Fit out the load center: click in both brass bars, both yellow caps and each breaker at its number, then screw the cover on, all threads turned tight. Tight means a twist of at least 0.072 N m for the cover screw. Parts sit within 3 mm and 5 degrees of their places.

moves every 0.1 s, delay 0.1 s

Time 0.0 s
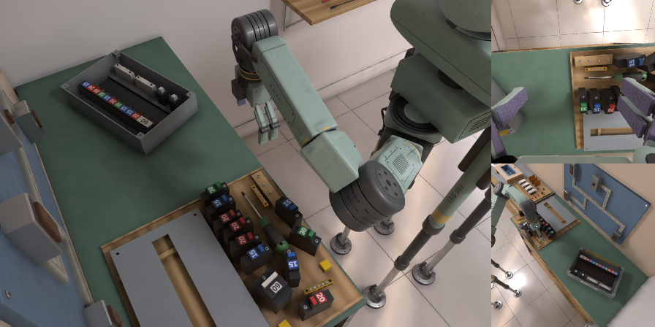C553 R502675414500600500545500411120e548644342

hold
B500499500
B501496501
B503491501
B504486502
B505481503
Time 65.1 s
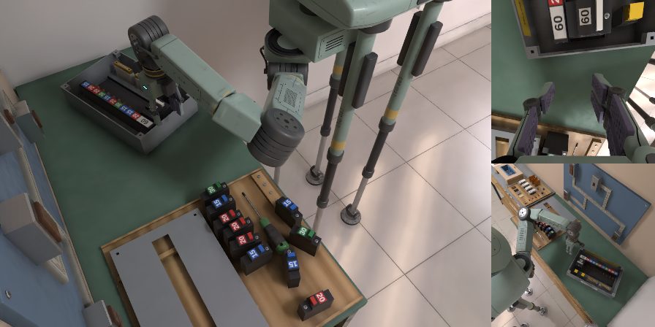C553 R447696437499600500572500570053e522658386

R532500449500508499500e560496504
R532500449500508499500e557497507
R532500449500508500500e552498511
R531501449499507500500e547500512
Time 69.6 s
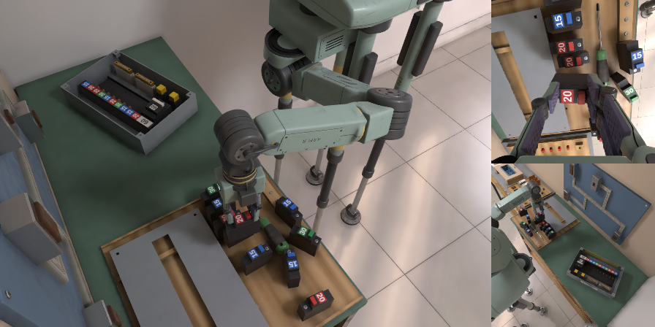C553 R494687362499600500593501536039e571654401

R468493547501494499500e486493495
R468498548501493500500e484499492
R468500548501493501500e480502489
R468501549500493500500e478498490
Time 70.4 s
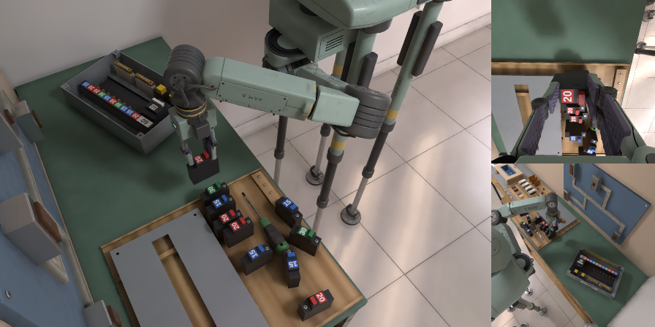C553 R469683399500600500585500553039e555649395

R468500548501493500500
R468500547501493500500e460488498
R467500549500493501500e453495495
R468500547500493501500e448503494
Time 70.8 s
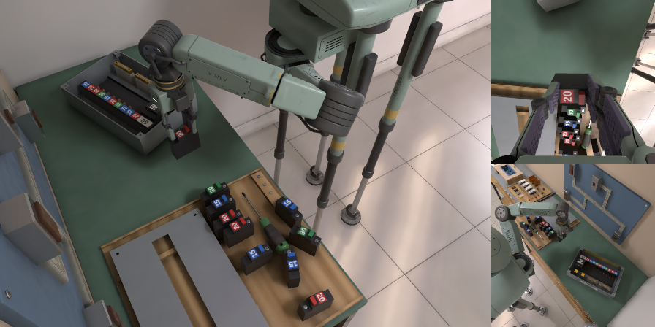C553 R455683419501600500579500561039e539644394

R468500548500493500500e447500499
R468499547501493500500e444501503
R468499548500493501500e446498508
R468500547500494501500e444502511
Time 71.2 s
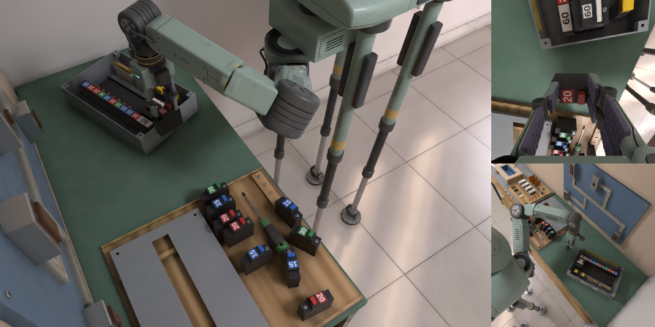C553 R442683439501600500573500569039e516644393

R468500547500494501500e446500516
R468501547501493501500e445505518
R469501547501493501500e449502523
R474505539500495500500e459502521
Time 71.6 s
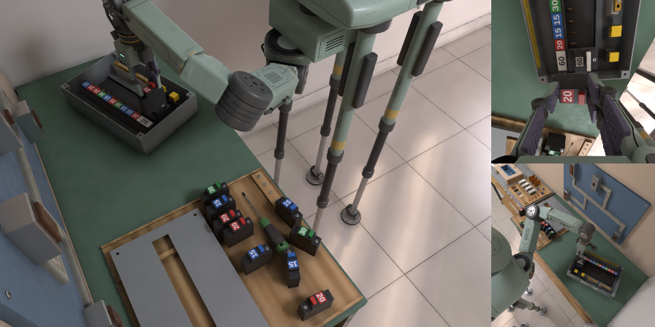C553 R427683461500600500565500576039e488644402

R482509526500496501500e469510513
R490509514e480515504
R496506505
hold
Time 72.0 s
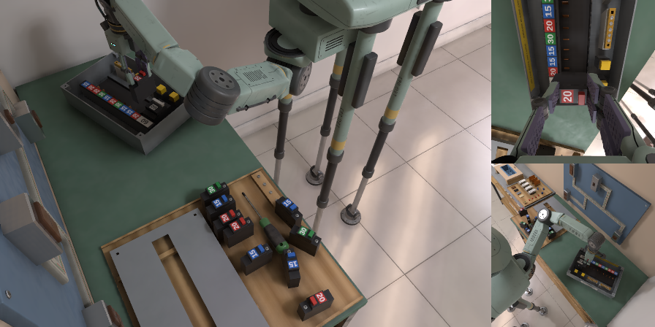C553 R421687471500600500561500579039e479648406

hold
hold
hold
R501509499
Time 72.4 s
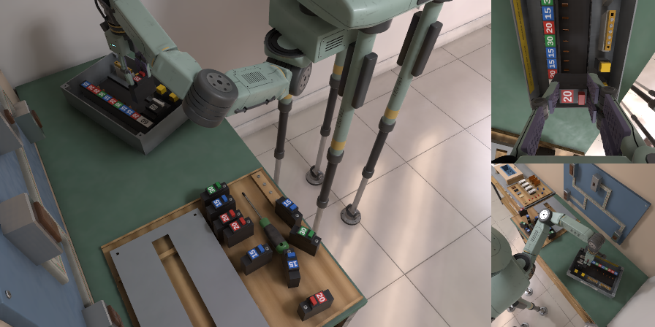C553 R421687471500600500561500579039e479648406

R501521499
R500536499
R501544499
R501540499
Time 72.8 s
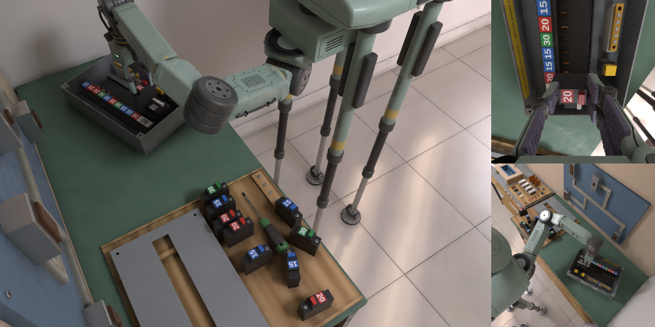C553 R421697471500600500561500579039e479651404

R500527498
R500518499500500500500
R500516499
R500514500
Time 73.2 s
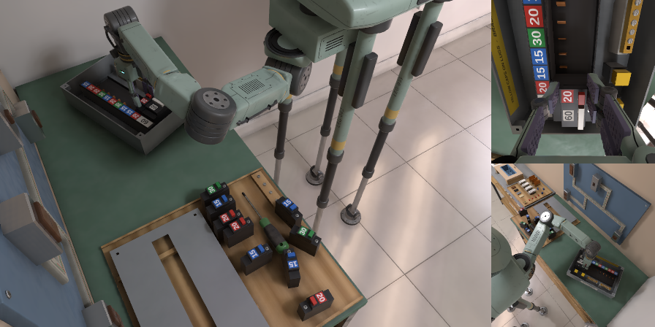C553 R421708471500600500561500579039e478657401

R500514499
R500515499
R500514499
R500510499
R500505499
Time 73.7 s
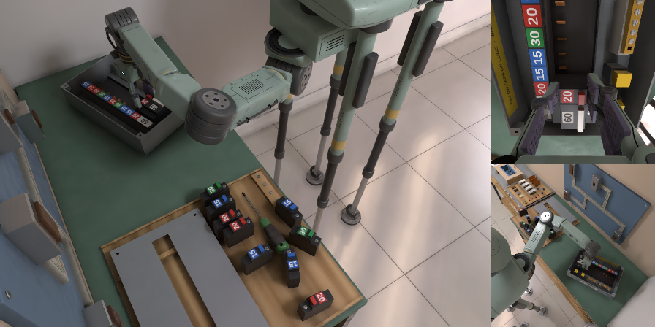C553 R421709471500600500561500579039e478658401

R500501499
R500498499
R500497499
hold
hold
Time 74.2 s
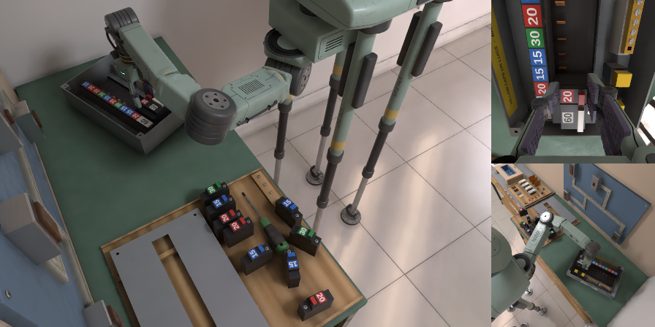C553 R421709471500600500561500579039e478657401

R500497499500500500510
R500497499500500500509
hold
hold
R500495500
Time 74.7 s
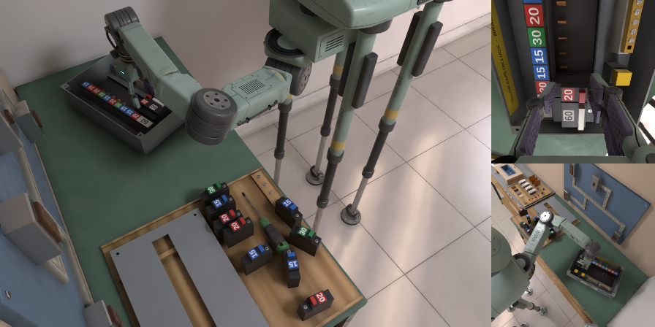C553 R421708470500600500561500579048e479657401

R501486499
R507478490500501500506
R516474476500502500500
R524478463500503499500
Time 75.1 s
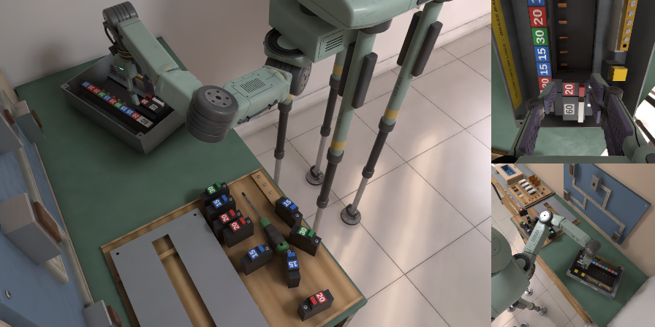C553 R422703469500600500562500579048e480655401

R529486456500504499500
R531494453500504499500e545514475
R532498452500504500500e552508479
R533500451499505500500e559501484
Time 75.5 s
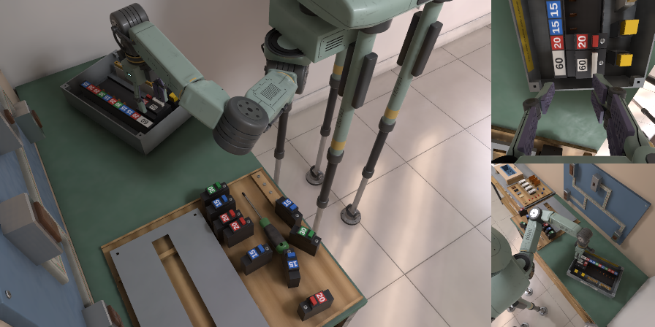C553 R433696453500600500565500576054e497657392

R534500451499505499500e559502488
R532500452500504499500e558500494
R532500452500504499500e557501497
R533500451500504499500e558496503
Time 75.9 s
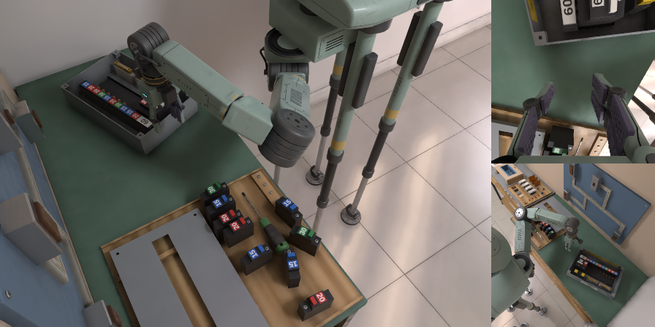C553 R446696432499600500570500571054e521658387

R533500451499504499500e554501504
R532501451499504500500e551500508
R532501451500505500500e547502510
R533500451500504499500e545496514
